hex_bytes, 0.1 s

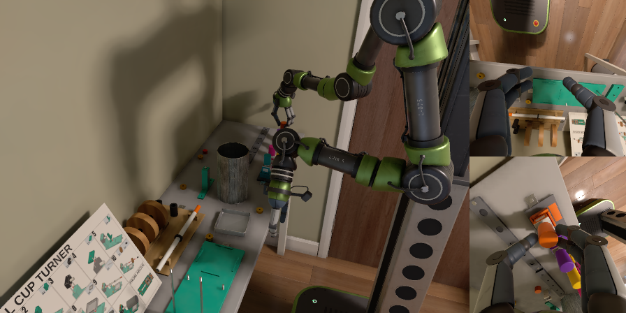R 237 849 1650, 12 99 -8, 74 -14 -66, 26, tips 0 -23 145, 12 20 147, -12 19 147. L 128 758 855, 0 100 0, -30 0 -95, 47, tips 0 33 145, 12 -31 147, -12 -31 147. Base. Camera 1751, 1 53 85, 100 -2 0

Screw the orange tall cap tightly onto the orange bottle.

802805805804860579B678008008008008008008008008008008008008008008009FD800800800800800800800800800800800800
